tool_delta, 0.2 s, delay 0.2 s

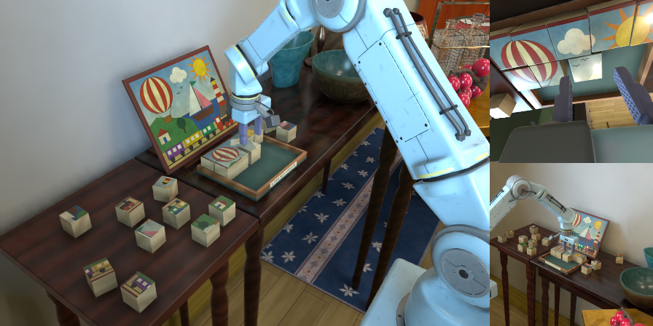R 8 520 857, 0 100 -1, 60 0 80, 48. Base. Camera 595, 1 57 82, 100 -1 0

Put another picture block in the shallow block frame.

R497449459500500499500 B500500500
